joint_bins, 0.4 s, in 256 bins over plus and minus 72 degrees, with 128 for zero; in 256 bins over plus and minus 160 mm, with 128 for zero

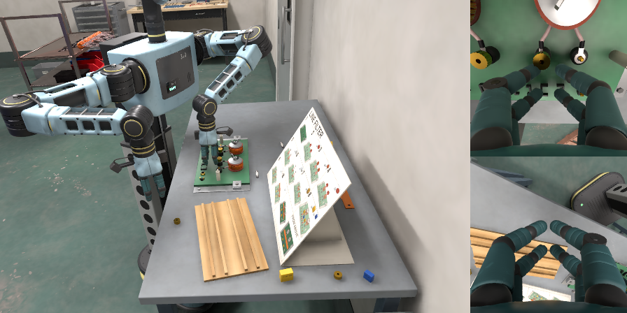R joints 87 108 -90 134 -92 87 62, 299 -401 151, 0 0 -100, -81 59 0, 3, tips 19 -9 131, 19 9 131, -19 9 131, -19 -10 131. L joints 101 -3 -119 115 -92 59 54, 253 -49 46, 0 1 -100, 47 -88 -1, 16, tips 19 15 131, 19 -17 132, -19 -16 131, -19 16 131. Torso joints 749. Base. Camera 882 -922 713, -44 73 -53, 87 48 -6

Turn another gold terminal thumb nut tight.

128 129 128 128 128 128 127 7 128 128 128 128 128 128 128 128 128 128 128 128 130 126 127 136 124 127 138 31 128 128 128 128 128 128 128 128 128 128 128 128 128 128 128 128
